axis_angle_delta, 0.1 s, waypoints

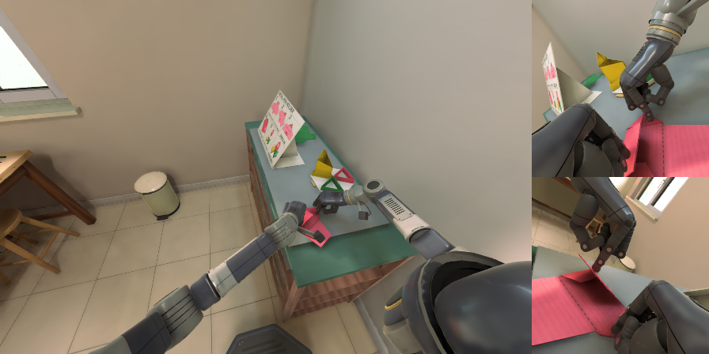R 496 -345 26, 9 25 -96, 54 80 25, 0, tips 21 44 80, 17 51 125, 6 43 74, -10 40 66, -22 38 60. L 467 -248 56, 19 -28 -94, -79 53 -31, 0, tips 21 -44 80, 17 -48 125, 6 -43 75, -10 -40 66, -22 -39 59. Base. Camera 111 -21 675, 70 -17 -70, -23 -97 0

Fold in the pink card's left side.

right position: -0.1 0.0 -0.6; rotation: 0.75 0.61 0.25 0.4; thumb: 0.0 0.0 0.0; index: -0.1 0.4 0.1; middle: 0.0 0.0 0.1; ring: 0.0 -0.1 0.1; little: 0.0 0.0 0.0
left position: -0.2 -0.3 -0.5; rotation: 0.29 -0.94 -0.18 2.0; thumb: 0.0 0.0 0.0; index: 0.0 0.1 -0.1; middle: 0.0 0.0 0.0; ring: 0.0 0.0 0.0; little: 0.0 0.0 0.0
base: 0.0 0.0 0.0
